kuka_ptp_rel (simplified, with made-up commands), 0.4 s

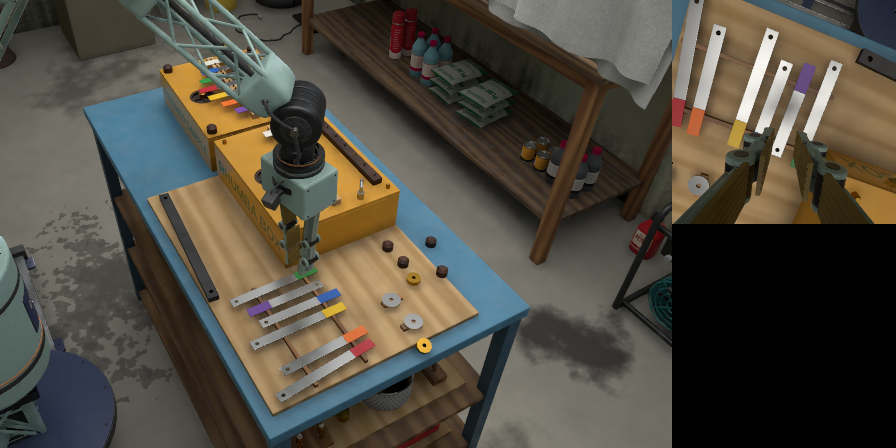R joints 34 30 104 1 46 132, 637 -410 132, 1 2 -100, -22 98 1, 27. Torso joints 17. Base. Camera 206 -1215 1072, 39 62 -68, 86 -51 3

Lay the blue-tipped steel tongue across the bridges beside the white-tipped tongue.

PTP_REL {A1 2.14, A2 3.06, A3 1.11, A4 0.06, A5 -4.05, A6 8.33}
